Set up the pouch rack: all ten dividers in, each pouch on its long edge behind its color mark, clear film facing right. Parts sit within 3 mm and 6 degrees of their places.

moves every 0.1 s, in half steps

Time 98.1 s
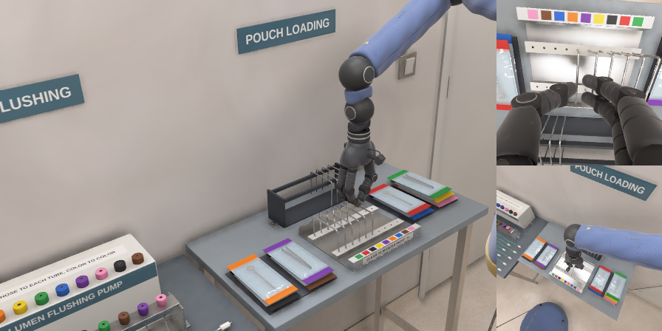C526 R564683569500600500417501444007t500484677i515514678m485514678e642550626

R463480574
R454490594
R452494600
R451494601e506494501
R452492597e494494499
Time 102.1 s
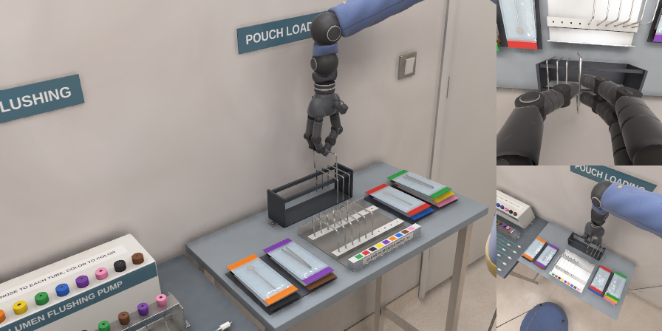C526 R548661605500600500417500444000t500489676i515510678m485511678e647537625

R565514406e533510508
R563526405e524518507
R559540409e510530506
R553550411e503534507
R551556414e499538506
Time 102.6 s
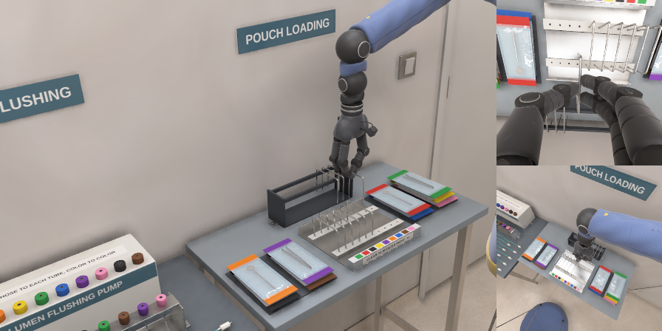C526 R564671581500600501417500444000t500489676i515510678m485511678e651541626

R547554421e497538505
R537548438e495534504
R527540455
R514532473
R505528484
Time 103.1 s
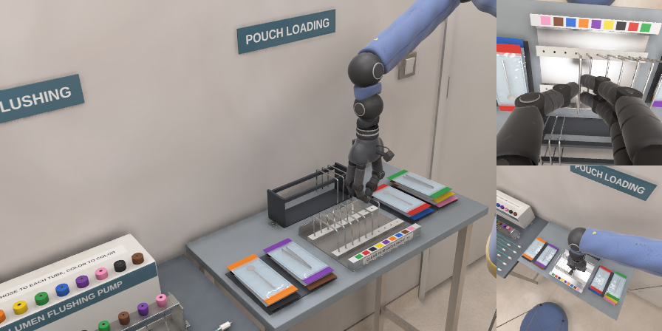C526 R571683569500600500417500444000t500489676i515510678m485511678e648549627

R501516491
hold
hold
hold
R501496498
R502498501
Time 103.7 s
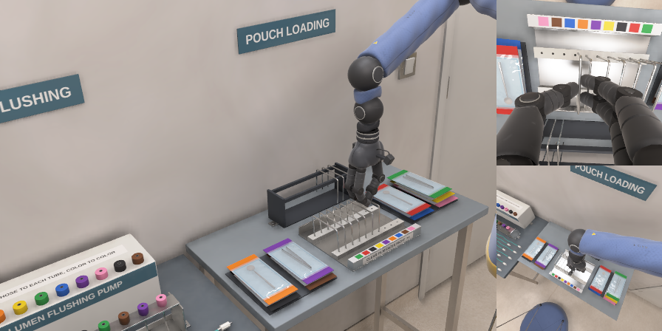C526 R571685569500600500417500444000t500489676i515510678m485511678e648551627

R502498504500502500500
R503498507499502502500
R503498507499502502500
R504498505
R503500502
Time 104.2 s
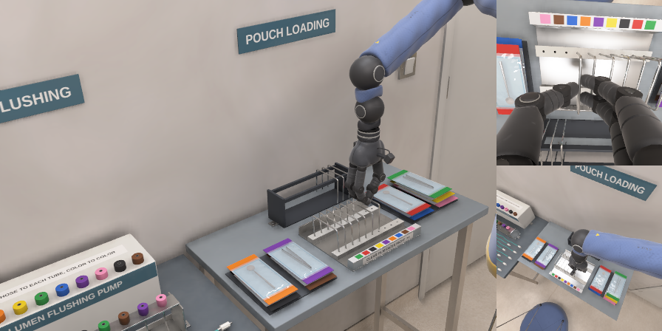C526 R571685571499600499417499445000t500489676i515510678m485511678e651551627

R500504500
R499506497
R500508496
R502506497
hold
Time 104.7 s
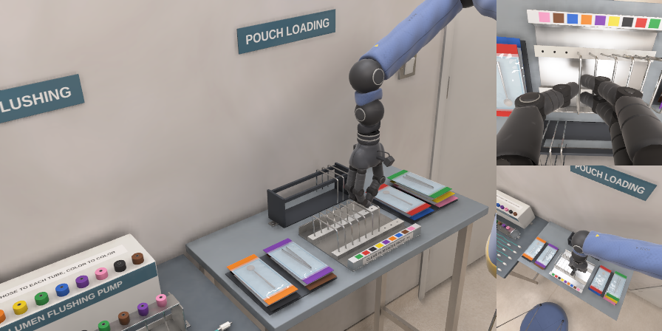C526 R571687571499600499417499445000t500489676i515510678m485511678e651553627

hold
hold
R499502497
R501506498
R503508499
R503508499t500506498i500495498m500495499
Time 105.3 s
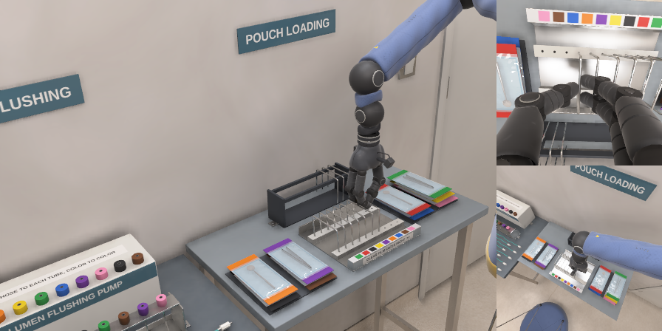C526 R572689571499600499417499445000t500489676i515510678m485511677e651554627

Rt500502499i500498499m500498499
Rt500499500i500501500m500501500
Rt500498500i500502500m500502500
Rt500497500i500503500m500503500
hold
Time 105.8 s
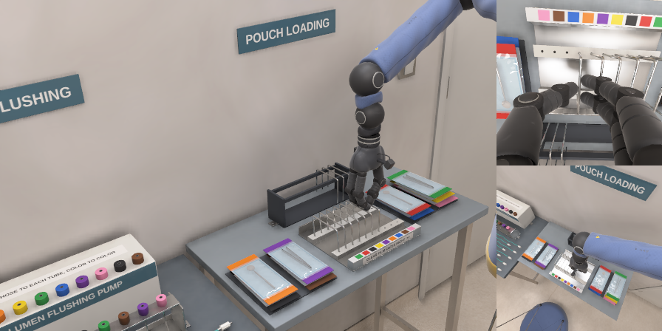C526 R572689572499600499417499445004t500486677i515512678m485513678e651554627

hold
Rm500502500
R500496496m500502500
R495490492e500494500
R492482490i500501500m500502500e492486498
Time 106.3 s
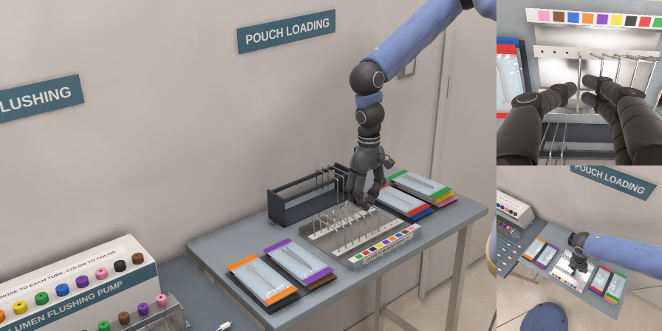C526 R572689571499600499417499445007t500485677i515514678m485514677e650554627

R491468495
R490460508i500501500m500500501
R480468542m500499501
R465480575
R453490595t500499500m500499500e507490500
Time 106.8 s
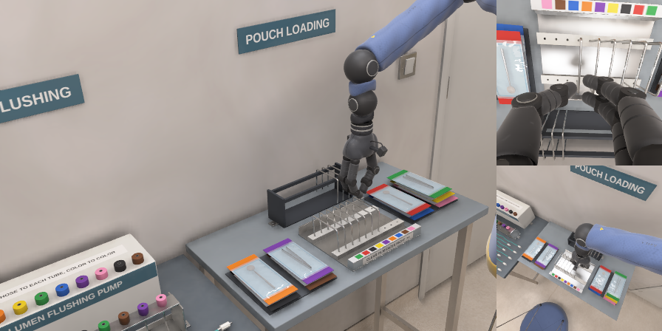C526 R567682579499600499417499445007t500485677i515515678m485515678e652549627

R451494599
R451492599503498499500
R452492597e489496498
R453492595e483494497
R458492587
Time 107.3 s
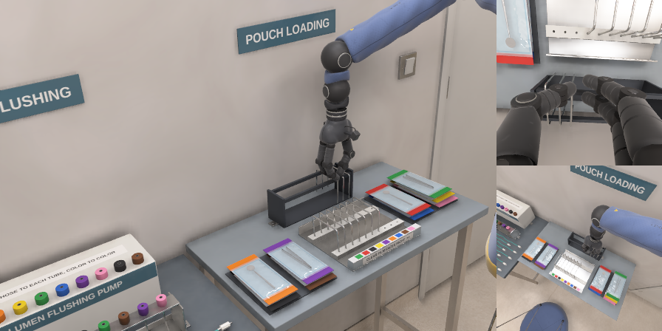C526 R554681606500600499417500444008t500484677i515515678m485515678e650547626

R467492564502498501500
R478494541
R492496518
hold
hold
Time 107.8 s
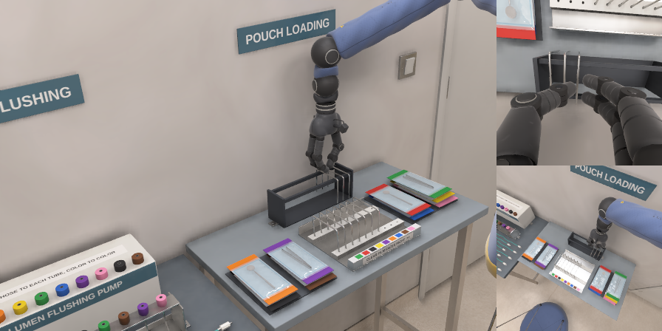C526 R549680617500600499418500443008t500484677i515515678m485515678e647547626

hold
R499510497
R499522497
R499526497
R500522496
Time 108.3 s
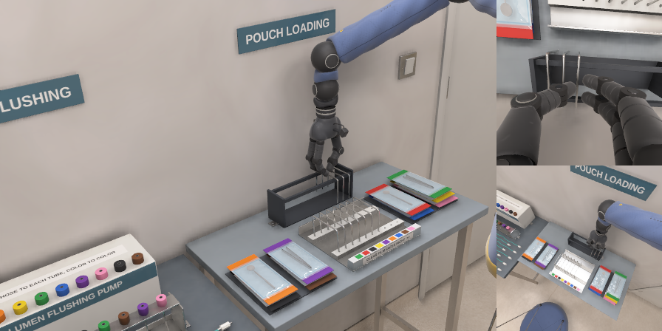C526 R549684617500600500418500443008t500484677i515515678m485515678e646549626

R497516493
R493512491e485510498
R495506492e483506497
R499502495
hold
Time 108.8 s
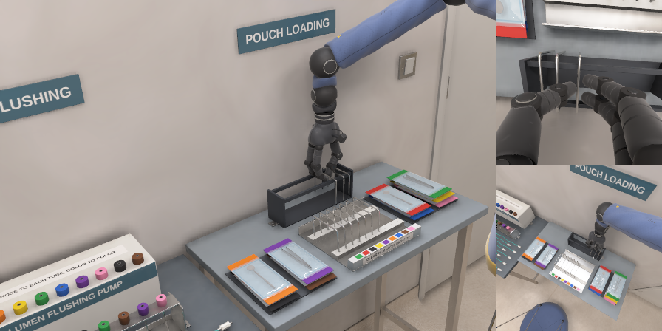C526 R548688616500600500418500443008t500484677i515515678m485515678e644551626

Rt500505500i500496500m500495500
Ri500495500
Rt500505500i500495500m500495500
Rt500501500i500494500m500498500
Rt500504498i500498498m500497498
